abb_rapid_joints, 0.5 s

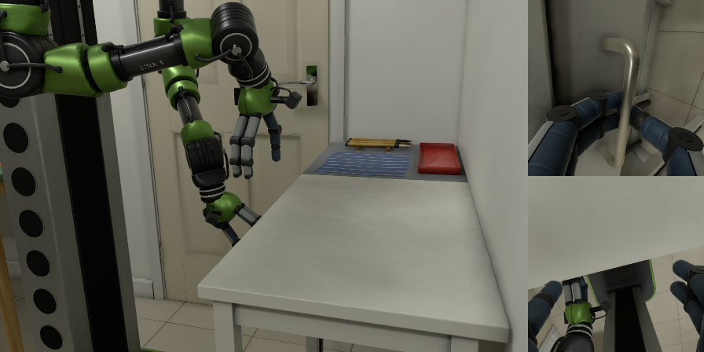R joints -17 -12 114 35 -83 119, 381 -61 952, 0 0 -100, -17 -99 0, 109, tips 0 -64 146, 12 63 147, -12 63 147. L joints -51 -17 74 -10 -51 57, 328 72 727, 76 0 -64, -64 0 -76, 0, tips 0 10 144, 12 2 144, -12 2 143. Torso joints 772. Base. Camera 659 -854 1154, -31 91 -27, 95 32 -4
T_ROB_R: MoveAbsJ [-17.4,-11.9,114.3,35.1,-83.0,118.9], vmax, fine, tool0;
T_ROB_R: g_MoveTo 109.5;
T_ROB_R: Set_thumb [0.0,-63.6,145.8];
T_ROB_R: Set_index [11.5,63.4,146.6];
T_ROB_R: Set_middle [-11.5,62.6,146.6];
T_ROB_L: MoveAbsJ [-50.8,-16.9,73.7,-9.9,-50.9,56.6], vmax, fine, tool0;
T_ROB_L: g_MoveTo 0.0;
T_ROB_L: Set_thumb [0.0,10.0,144.0];
T_ROB_L: Set_index [11.5,1.9,143.5];
T_ROB_L: Set_middle [-11.5,1.6,143.1];
Set_torso [771.7];
Set_base [0.0,0.0,0.0];

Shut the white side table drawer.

T_ROB_R: MoveAbsJ [-17.4,-11.9,114.2,35.1,-82.9,118.9], vmax, fine, tool0;
T_ROB_R: g_MoveTo 110.0;
T_ROB_R: Set_thumb [0.0,-63.8,145.7];
T_ROB_R: Set_index [11.5,63.4,146.7];
T_ROB_R: Set_middle [-11.5,63.0,147.0];
T_ROB_L: MoveAbsJ [-50.5,-17.1,74.4,-9.4,-51.5,55.9], vmax, fine, tool0;
T_ROB_L: g_MoveTo 32.6;
T_ROB_L: Set_thumb [0.0,23.3,145.5];
T_ROB_L: Set_index [11.5,-26.8,147.1];
T_ROB_L: Set_middle [-11.5,-26.7,146.9];
Set_base [0.0,-0.1,0.0];
